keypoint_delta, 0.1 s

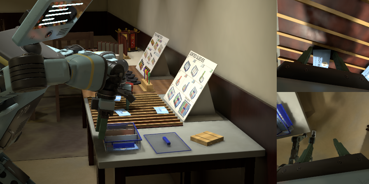R -130 489 1383, -18 98 -5, 19 -1 -98, 68. L -94 603 2043, 0 100 0, 97 0 24, 68. Base. Camera 625, 0 25 97, 100 0 0

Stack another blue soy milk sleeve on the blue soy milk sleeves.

R500500500 L506500501496500499505500502 B500500500
